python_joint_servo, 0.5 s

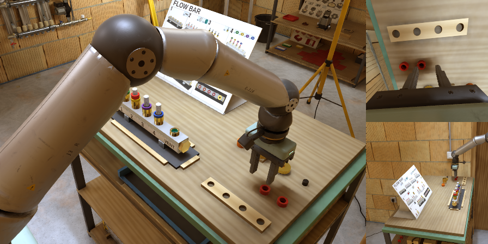R joints 10 42 -3 81 3 57 -14, 630 -123 79, -1 0 -100, -2 100 0, 40. Torso joints 543. Base. Camera 83 -424 668, 54 59 -59, 74 -67 2
arm.servo_j([0.174, 0.734, -0.051, 1.422, 0.044, 0.993, -0.252])
arm.gripper.move(0.040)
torso.move(0.543)
base.move(0.000, 0.000, 0.000)

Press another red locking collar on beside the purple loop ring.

arm.servo_j([0.200, 0.773, -0.052, 1.407, 0.044, 0.966, -0.279])
